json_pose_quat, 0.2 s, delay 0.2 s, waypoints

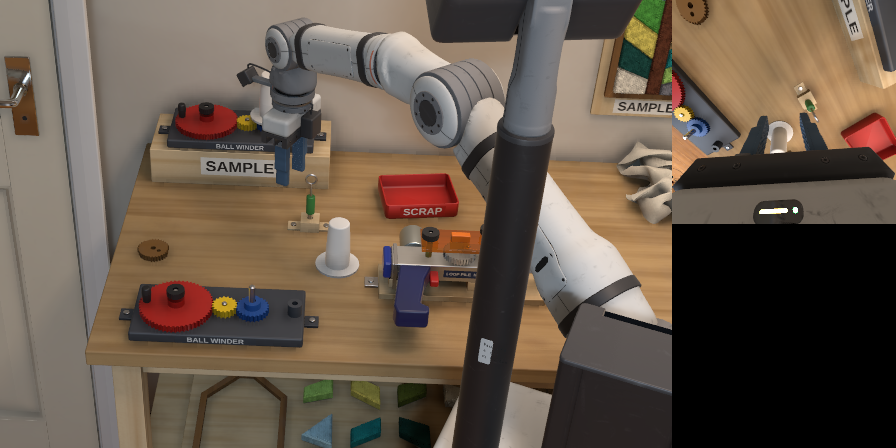R 425 614 139, -1 0 -100, 100 -8 -1, 42. Camera -975 -23 1111, 76 30 -57, 39 -92 4
{"arm": {"position": [0.425, 0.614, 0.139], "rotation": [0.002, -0.733, -0.680, 0.005], "gripper": 0.042}}

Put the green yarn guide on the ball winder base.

{"arm": {"position": [0.464, 0.605, 0.136], "rotation": [0.002, -0.665, -0.747, 0.005]}}
